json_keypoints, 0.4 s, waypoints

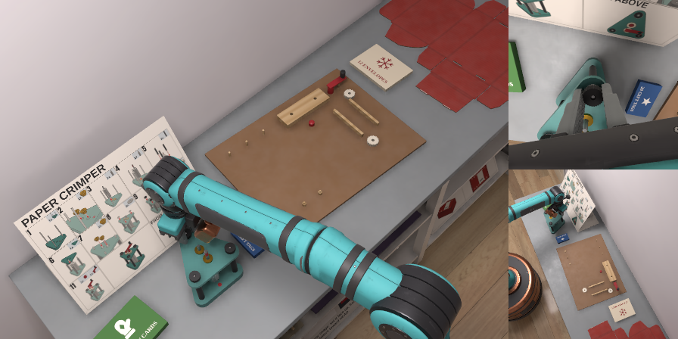R 595 365 136, 0 0 -100, 72 -69 0, 24. Camera -152 376 1403, 55 -14 -82, -34 -94 -7
{"arm": {"points": [595.0, 365.5, 256.4, 579.2, 380.5, 136.3, 611.3, 350.0, 136.4]}}

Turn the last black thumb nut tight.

{"arm": {"points": [594.9, 365.8, 255.9, 565.7, 361.2, 135.9, 624.3, 370.1, 135.9]}}
